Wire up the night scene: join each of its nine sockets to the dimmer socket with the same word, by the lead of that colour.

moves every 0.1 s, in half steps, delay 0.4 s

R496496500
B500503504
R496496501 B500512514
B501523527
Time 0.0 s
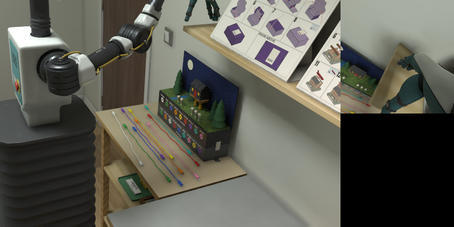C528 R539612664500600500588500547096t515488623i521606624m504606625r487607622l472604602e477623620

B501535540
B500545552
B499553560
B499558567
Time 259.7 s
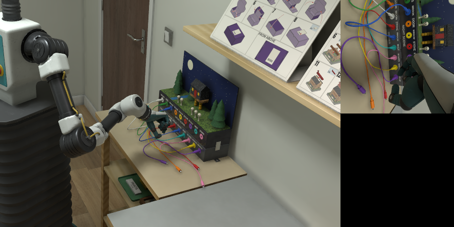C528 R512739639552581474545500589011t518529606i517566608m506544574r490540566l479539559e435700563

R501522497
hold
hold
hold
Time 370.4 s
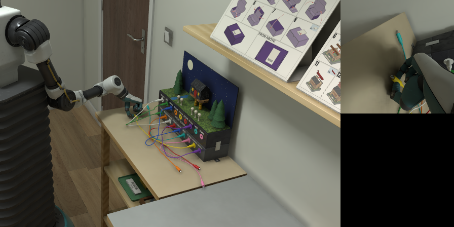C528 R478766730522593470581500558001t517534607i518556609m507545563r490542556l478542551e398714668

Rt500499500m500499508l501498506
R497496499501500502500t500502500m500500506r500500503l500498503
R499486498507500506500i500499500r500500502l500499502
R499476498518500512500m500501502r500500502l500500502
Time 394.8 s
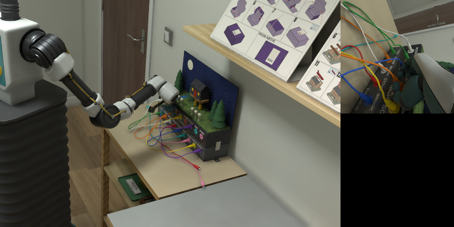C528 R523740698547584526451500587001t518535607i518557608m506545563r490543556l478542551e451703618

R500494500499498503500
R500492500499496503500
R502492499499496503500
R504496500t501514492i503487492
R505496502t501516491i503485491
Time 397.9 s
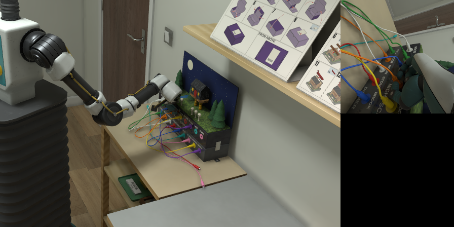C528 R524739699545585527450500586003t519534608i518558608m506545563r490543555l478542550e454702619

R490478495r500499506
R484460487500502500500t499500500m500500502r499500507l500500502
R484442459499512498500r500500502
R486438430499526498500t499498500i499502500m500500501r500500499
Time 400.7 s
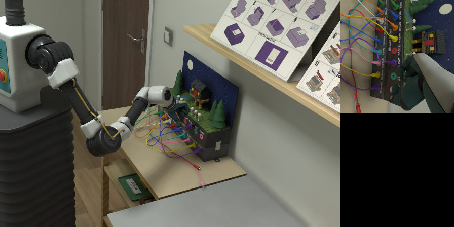C528 R532725648553584490517501599011t517529607i518565608m506544574r490540566l479539559e456702570

hold
hold
hold
hold
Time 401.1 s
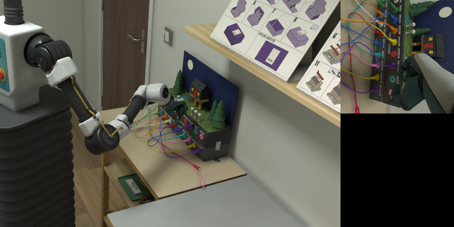C528 R530725651553584489517502599011t517529607i518565608m506544574r490540566l479539559e455702571

hold
hold
R511500479
R524504452500504500500
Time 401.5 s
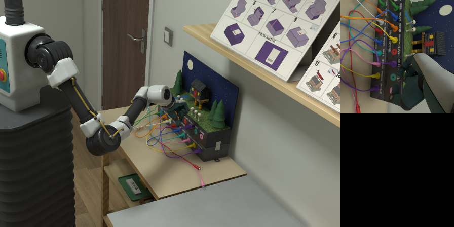C528 R531725649553584489517502599011t517529607i518565608m506544574r490540566l479539559e456702570

R543510417499522498500
R554512400499544498500
R556512395499562496500
R549510406499570496500
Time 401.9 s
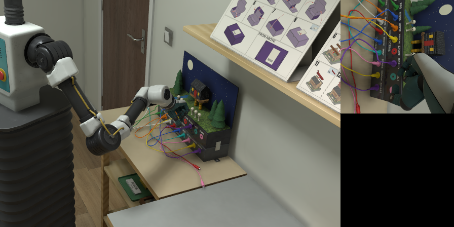C528 R532725647553584489517502599011t517529607i518565608m506544574r490540566l479539559e456700569

R544510414497574497500
R544512419497576497500
R541524424497574497500
R540540427497576497500
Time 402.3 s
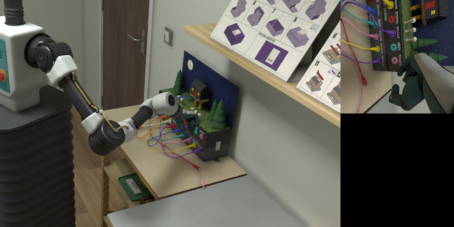C528 R542728627548583473546502589011t517529607i518565608m506544574r490540566l479539559e461689555

R535566435497576497500
R525584449497572497500
R514594469497556497500
R507590484497538497500
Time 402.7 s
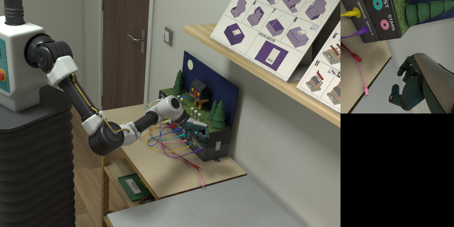C528 R550732610530582452583502555011t517529607i518565608m506544574r490540566l479539559e460694561

R500570494497518499500
R497548497
R497522499
hold
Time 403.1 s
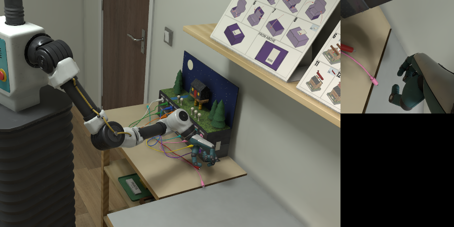C528 R555748599508581442599501515011t517529607i518565608m506544574r490540566l479539559e459702579

hold
hold
R498510494
R499524485497498499500
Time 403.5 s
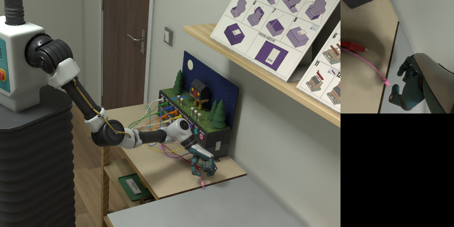C528 R555757599505581441600501509011t517529607i518565608m506544574r490540566l479539559e458704587

R498534484
R498534488
R498528494500498500500
R497518499
hold
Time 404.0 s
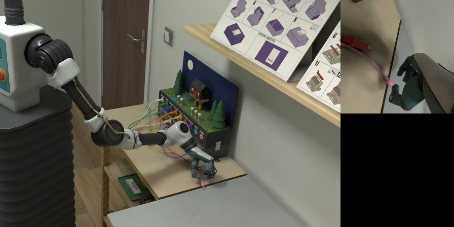C528 R555761597506580440599500510011t517529607i518565608m506544574r490540566l479539559e458704587

R496500501
hold
Rt501505500i500495500
hold
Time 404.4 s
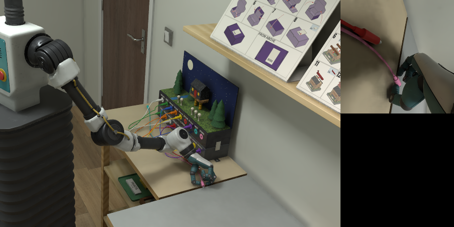C528 R555766596506580440599501511011t517529606i518565608m506544574r490540566l479539559e457705589

Ri500495500
Ri501494499
hold
Rt501498500i501494499
Rt501496500
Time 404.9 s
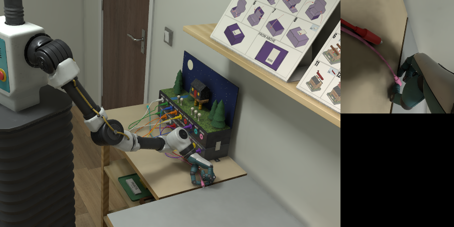C528 R555766596506580440599500511006t516532606i518562608m506544574r490540566l479539559e457705589

Ri501494499
Ri501494499
Ri501494499
Rt500501500i501498498
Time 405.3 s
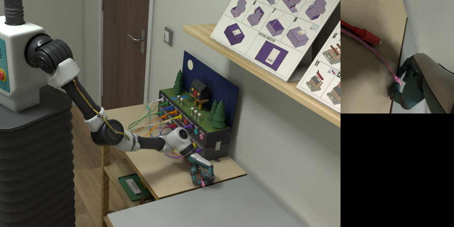C528 R555766596507580440599500511003t517533606i518559608m506544574r490540566l479539559e457705589

Rt500504499i501496497m500500499r500500499l500500499
Rt500506498i501493496m500500497r500500497l500500497
Rt500506498i501492496
Rm500500497r500500497l501500497
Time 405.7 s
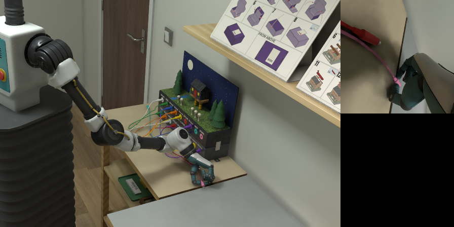C528 R555766596507580440599500511005t518530606i518556609m506544574r490540566l479539559e457705589

Rt500505498i501491496m500500497r500500497
Rm500500497r500500497l501501498
Ri502491495m500500497r500500497l500500498
Rm500500497r500500497l500500498
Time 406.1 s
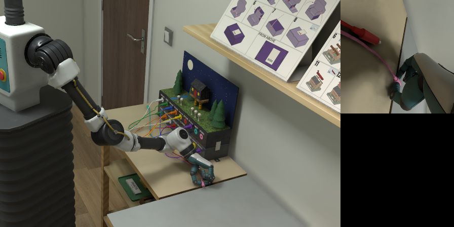C528 R555766596507580440599500511001t518534606i518556609m507544572r490540564l479540557e457705589

R494498502
R494478507m500500497r500501498l500501498
R490450513
R487408522
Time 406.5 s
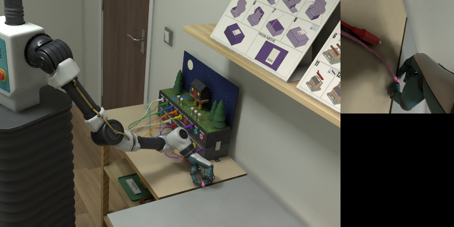C528 R555766596507580440599500511001t518534606i518557609m507544568r490540560l479540554e457705589

R484380525500498500500t500503499i501492496m500501498r499501499l500501499
R482376531500486500500i501491495
R481392535498470501500t500504498r500501499
R482420537498452501500t500506497i502490495r500502499
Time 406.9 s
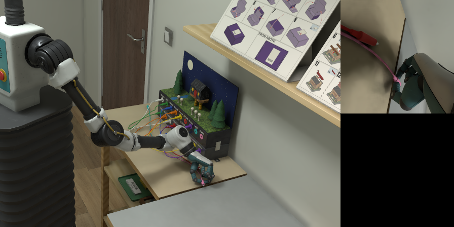C528 R554762597506580441599500511001t518534606i519556609m507544565r490540558l479541552e457705587

R484442541500438500500
R482464541500432500500
R481472544500430500500
R481482546501428502500
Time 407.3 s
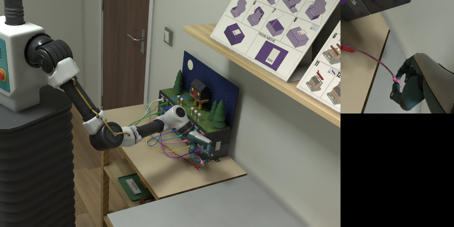C528 R552741603512580441598500521002t518534607i518556609m507545563r490541557l478542551e458703578

R484488547501428502500
R485494544501428502500
R485496544503428501500
R485496544503428501500
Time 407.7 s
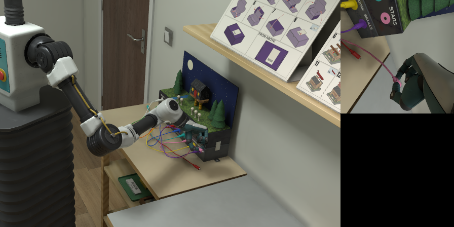C528 R550732611536580452580500560001t518534607i519555610m507545563r490543556l478542551e458696562

R485496544503430501500
R487496544500436500500
R490498540500442500500
R491500538501446502500
